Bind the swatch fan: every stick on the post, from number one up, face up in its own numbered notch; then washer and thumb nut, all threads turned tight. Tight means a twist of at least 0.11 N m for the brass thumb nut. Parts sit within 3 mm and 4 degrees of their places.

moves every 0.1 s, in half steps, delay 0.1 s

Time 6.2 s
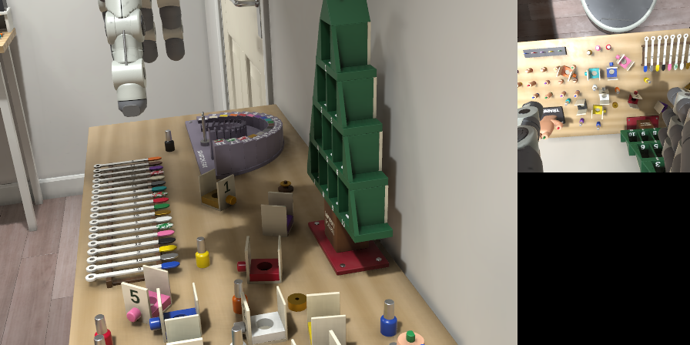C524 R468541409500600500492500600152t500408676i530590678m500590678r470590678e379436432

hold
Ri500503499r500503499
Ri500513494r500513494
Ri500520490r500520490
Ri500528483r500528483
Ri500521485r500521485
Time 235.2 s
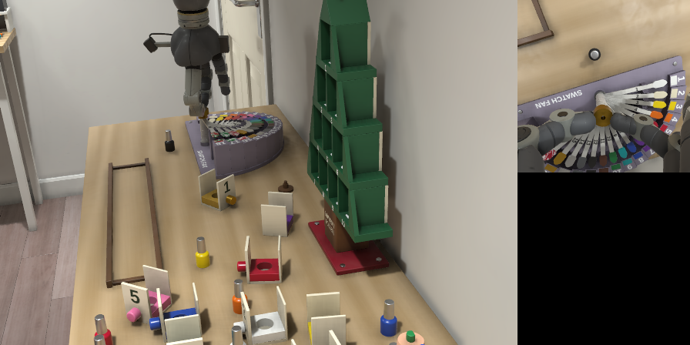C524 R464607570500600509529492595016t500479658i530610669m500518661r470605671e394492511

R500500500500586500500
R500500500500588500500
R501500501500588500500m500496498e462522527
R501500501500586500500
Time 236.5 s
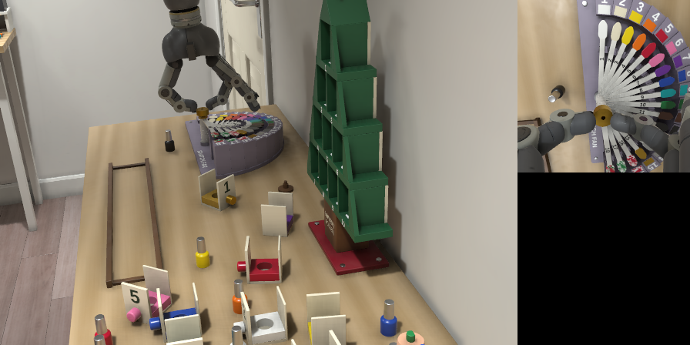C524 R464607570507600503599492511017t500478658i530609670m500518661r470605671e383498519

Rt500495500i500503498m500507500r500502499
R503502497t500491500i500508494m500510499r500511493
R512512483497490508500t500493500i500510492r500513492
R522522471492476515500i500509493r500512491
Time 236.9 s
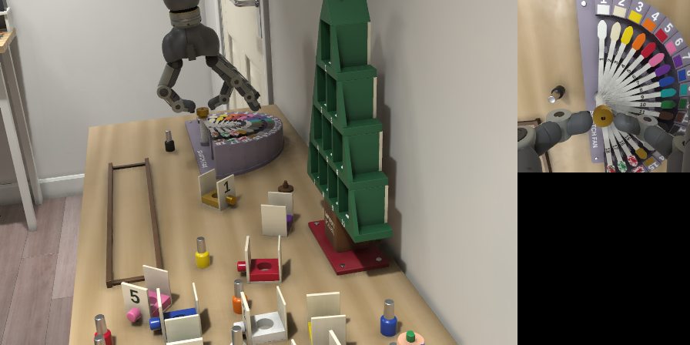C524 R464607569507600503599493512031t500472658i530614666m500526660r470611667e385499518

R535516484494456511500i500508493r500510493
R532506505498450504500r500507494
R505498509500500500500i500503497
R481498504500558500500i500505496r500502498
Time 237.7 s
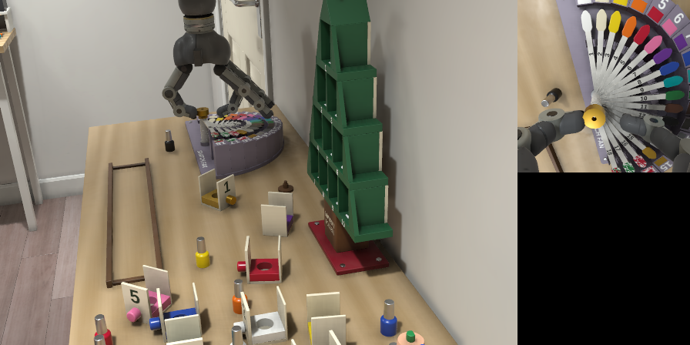C524 R466610569500600500598500479039t500467658i530624657m500529660r470624657e389508519

R525500501500588500500t500503499
R524500491500574500500t500503499
R499500501499504499500
R467500514501430499500
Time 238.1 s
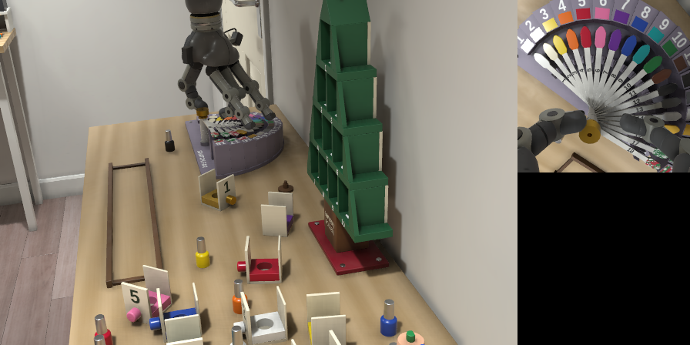C524 R470610570499600500573500432038t500468658i530625657m500529660r470624657e390512520

R463498499501402499500t500503499
R480498472500402500500t500501500e486454494
R507500469499402501500t500499500e510470485
R534500487499400501500e542496477
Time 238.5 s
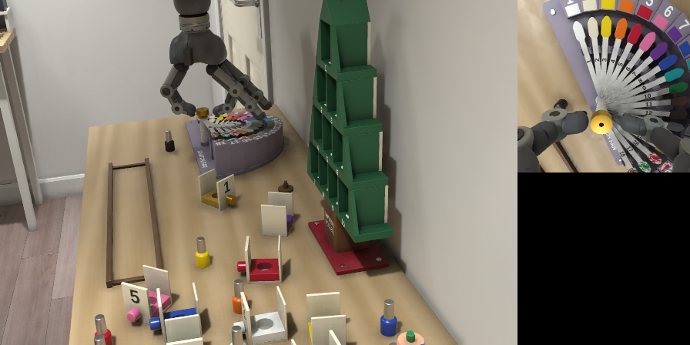C524 R465610568500600500600500497036t500470658i530625657m500529660r470624657e389503518

R537498501500428500500
R507500502500502500500
R481500504500562500500
R477500513500586500500
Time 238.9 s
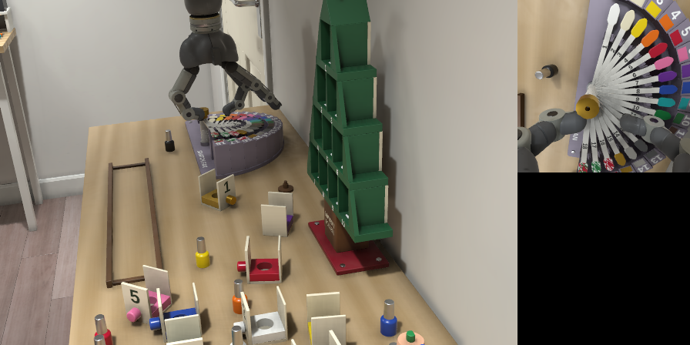C524 R469610567500600500597500523038t500468658i530625657m500529660r470624657e391504517

R487500521500590500500
R505500520500588500500t500502500
R519500509500588500500
R528500495500588500500t500503499e508536503
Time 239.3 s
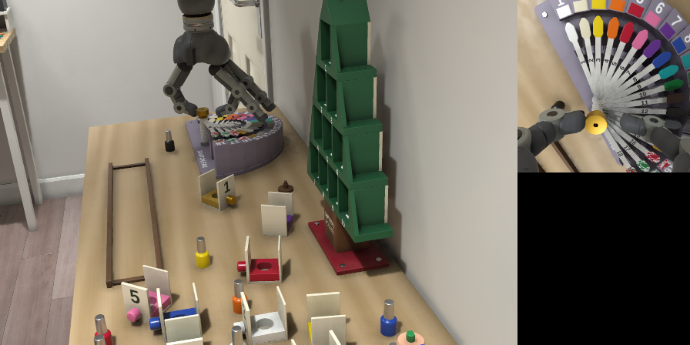C524 R467610570500600500591500459039t500467658i530625657m500529660r470624657e390510519

R519500494500556500500t500503499
R487500507500480500500
R464498511500420500500t500503499
R468498492500402500500t500503499
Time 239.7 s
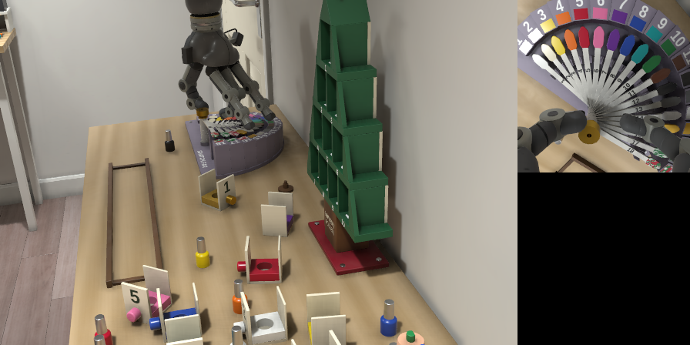C524 R468610571500600500585500448037t500469658i530625657m500529660r470624657e388510520

R485498470500402500500t500501500
R514500474501402501500t500499500
R540500493501400501500e547504478
R531500504500448500500e531516490
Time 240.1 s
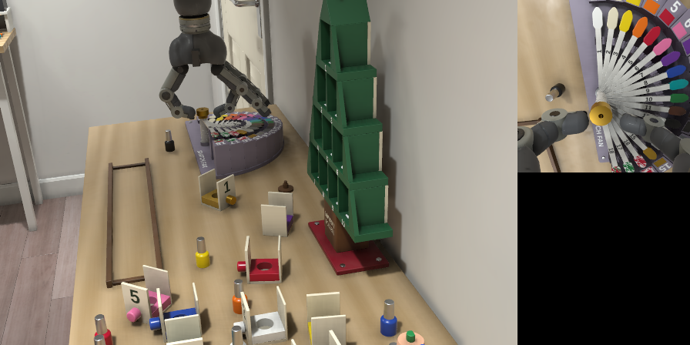C524 R467610567500600500598500522036t500470658i530625657m500529660r470624657e393503516

R497500503500526500500
R476498506500574500500t500501500
R478500518500586500500
R492500521500588500500
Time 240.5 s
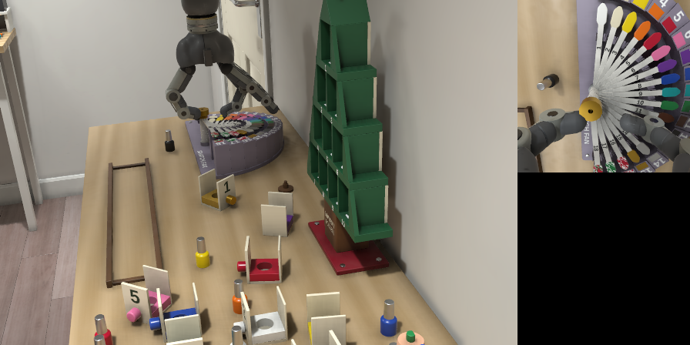C524 R467610568500600500600500502038t500468658i530625657m500529660r470624657e390505518

R508500517500588500500
R522500506500590500500t500502500
R530500494500588500500e510534502
R510500496500536500500t500503499e498518504
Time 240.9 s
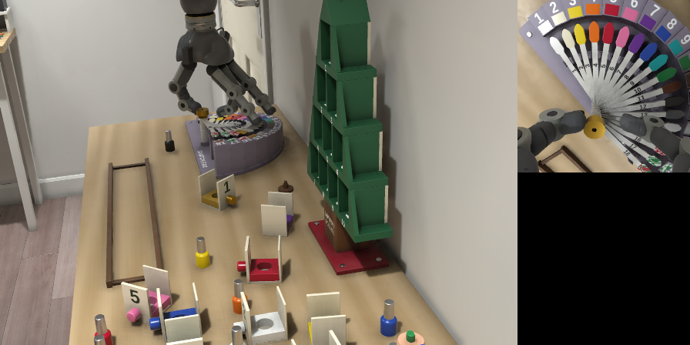C524 R468610571500600500585500447039t500467658i530625657m500529660r470624657e390510519

R476500512500456500500
R463500507500408500500t500503499
R472500482500400500500
R488498467500412500500t500499500
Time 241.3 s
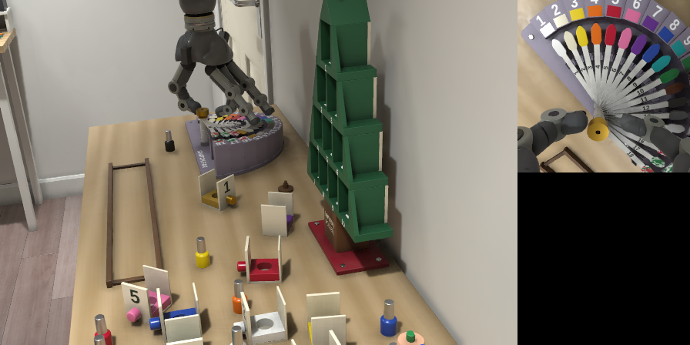C524 R465610571500600500596500471036t500470658i530625657m500529660r470624657e387506519

R495498477500450500500t500499500
hold
hold
hold
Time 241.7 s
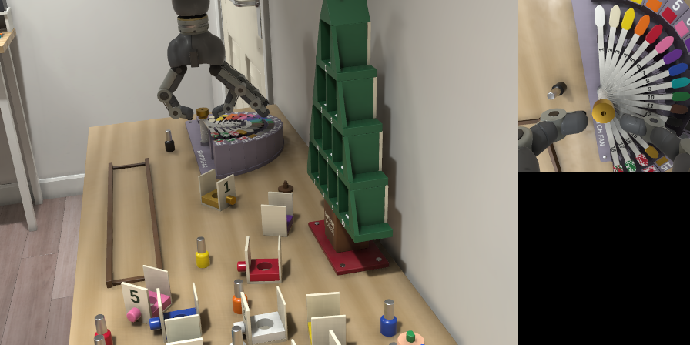C524 R464610567500600500600500503037t500469658i530625657m500529660r470624657e387502518

hold
R504500499500492500500
R524500502500456500500
R545500504500422500500
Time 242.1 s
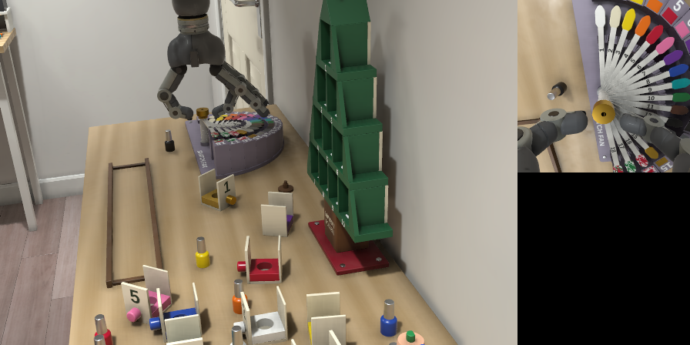C524 R464610567500600500600500505037t500469658i530625657m500529660r470624657e388502518

R528500501500466500500
R492498500500538500500e483504511
R474498508500578500500
R480500519500588500500
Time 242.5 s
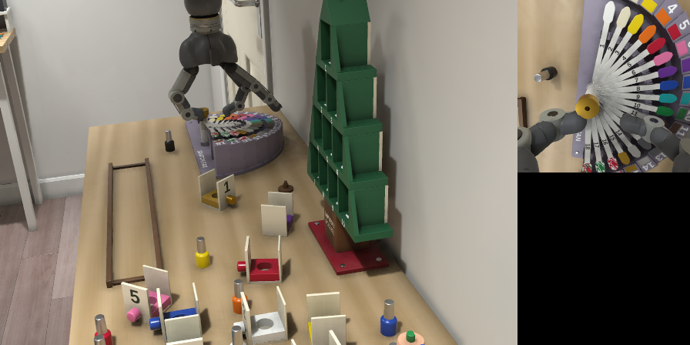C524 R469610566500600500597500523038t500468658i530625657m500529660r470624657e392504516

R499500520500588500500
R512500516500588500500t500502500
R523500504500588500500
R529500493501582499500
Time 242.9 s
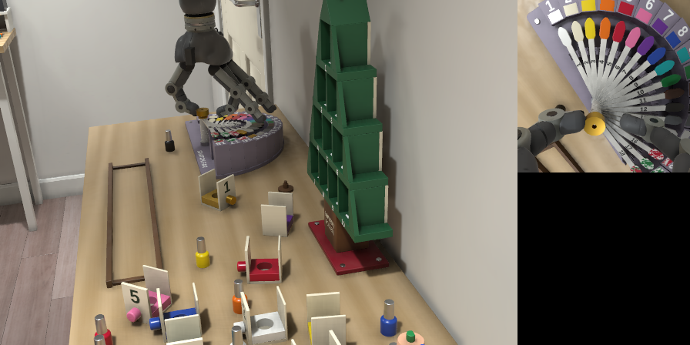C524 R468610571500600500587500451039t500467658i530625657m500529660r470624657e390511519

R506500497501520499500t500503499e494508505
R471500513500442500500
R462500503500406500500t500503499
R477498475500402500500
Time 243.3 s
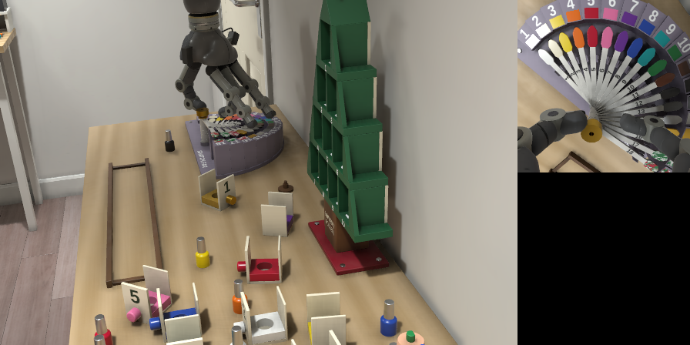C524 R466610572500600500590500457037t500469658i530625657m500529660r470624657e388508520

R500498467500402500500t500499500
R529500484500400500500
R540500501499416501500
R514500503499486501500
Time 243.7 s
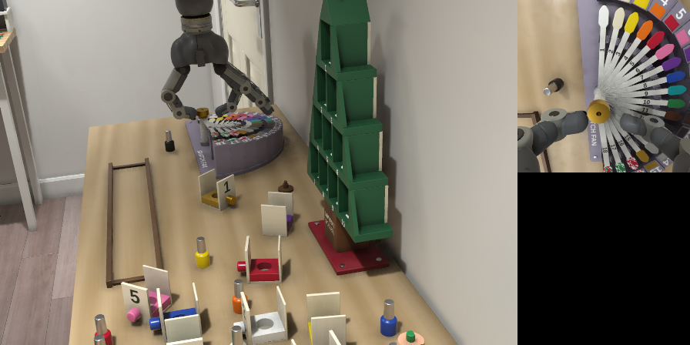C524 R469610567500600500595500530037t500469658i530625657m500529660r470624657e394504515

R484500501500556500500e473504515
R474498510501584499500
R484500521500588500500t500502500
R502500520500588500500
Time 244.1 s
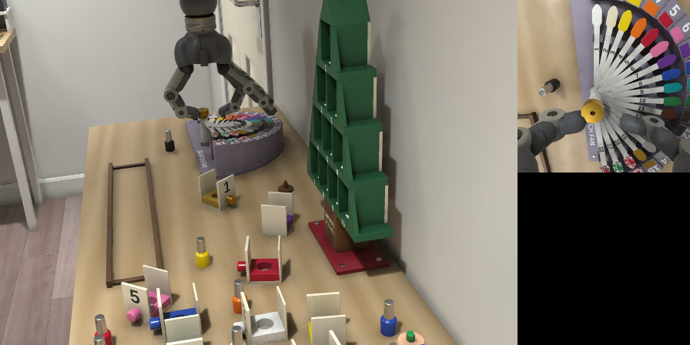C524 R467610567500600500600500502039t500468658i530625657m500529660r470624657e390504518

R518500511500588500500
R526500498500588500500t500503499
R523500492500568500500
R496500504500496500500
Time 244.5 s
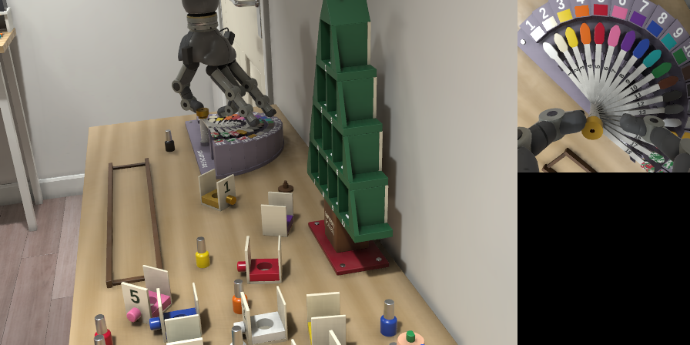C524 R469610570500600500580500440039t500467659i530625657m500529660r470624657e390511519

R467500514500428500500t500504499e480482505
R466500496500402500500e477466502
R483498470500402500500t500501500
R510498469500402500500t500499500
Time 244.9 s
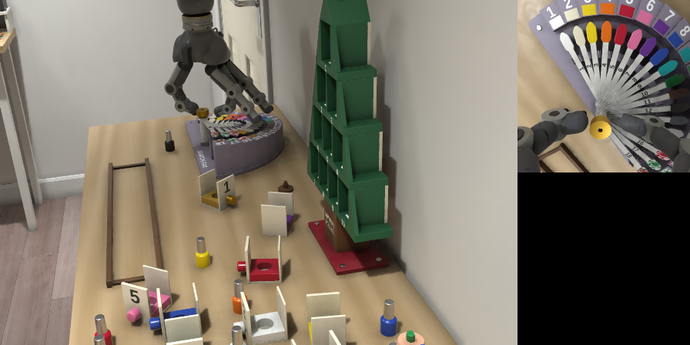C524 R465610571500600500596500471036t500470658i530625657m500529660r470624657e388508520

R536500489500400500500
R535502503500434500500
R503500503500510500500t500499500
R479498506500568500500
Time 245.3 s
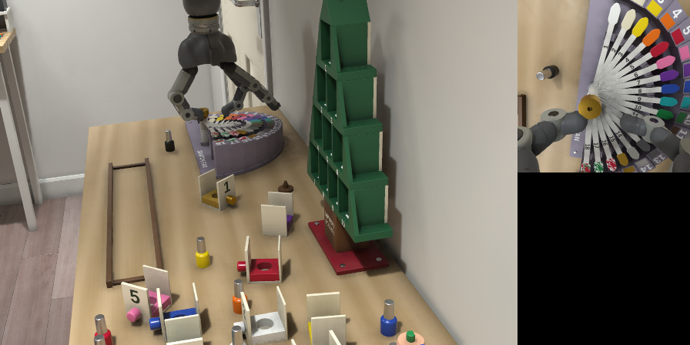C524 R470610567500600500594500534038t500468658i530625657m500529660r470624657e393503516

R475498515500586500500e468516522
R491500519500588500500e477530519
R506500519500588500500t500502500
R519500509500588500500
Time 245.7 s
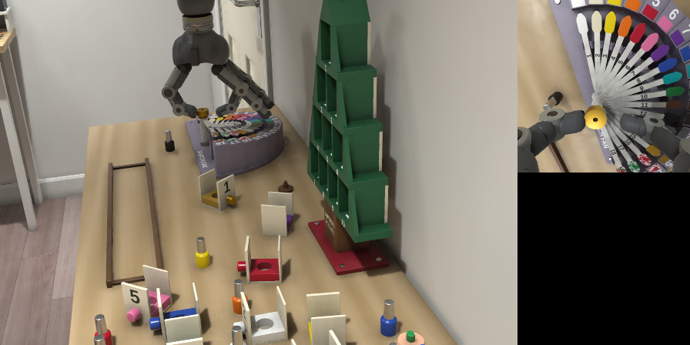C524 R466610569500600500598500481039t500467658i530625657m500529660r470624657e389506519

R528500495500590500500t500503499
R516500493
R484500509500472500500
R464500511500414500500t500504499
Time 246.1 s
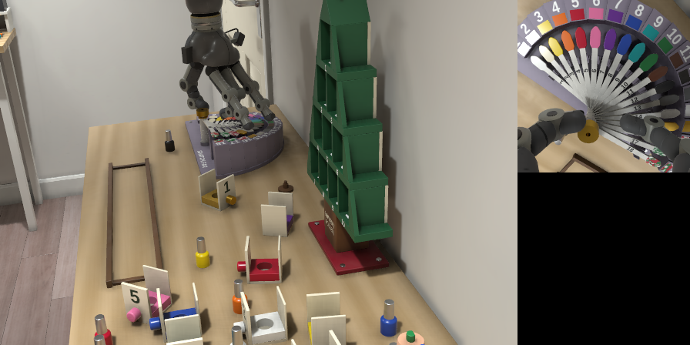C524 R470610570500600500576500435039t500467658i530625657m500529660r470624657e390511520

R471498486500400500500t500503499
R488498467500404500500t500501500e492452491
R516500477500402500500t500499500e520476484
R540500496501400501500e550506478
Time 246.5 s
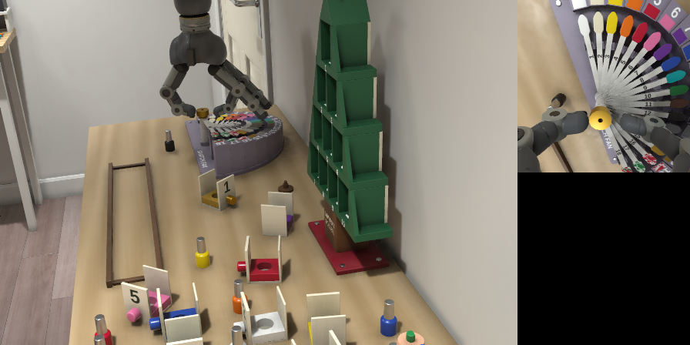C524 R465610567500600500600500504036t500470658i530625657m500529660r470624657e390503517

R528500504499456501500e533512486
R493500501500534500500e491504508
R474498508500576500500
R478498518500586500500
